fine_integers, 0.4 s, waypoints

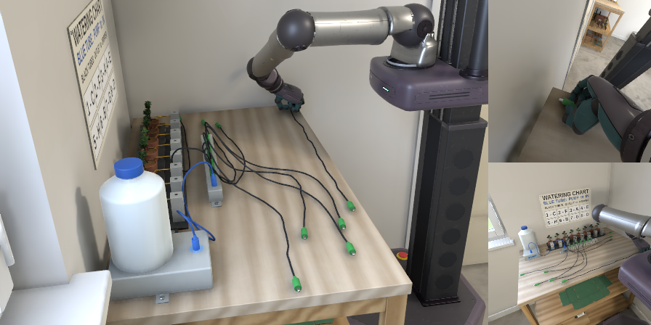R 340 -304 855, -1 -38 -92, -100 4 0, 0, tips 18 36 105, 19 57 107, 6 43 68, -10 40 61, -21 40 54. Base. Camera 682 1354 1493, -9 -89 -44, -99 13 -5
34015,-30424,85549,19597,-20453,3932,0,1820,3563,10536,1863,5736,10715,620,4341,6802,-956,3980,6068,-2077,4008,5450,0,0,0

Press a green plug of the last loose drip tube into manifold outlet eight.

34493,-30055,87206,19618,-20455,3940,0,2022,5369,9434,2267,3842,9517,621,4343,6407,-952,4078,5674,-2112,4106,5115,6,-3,2
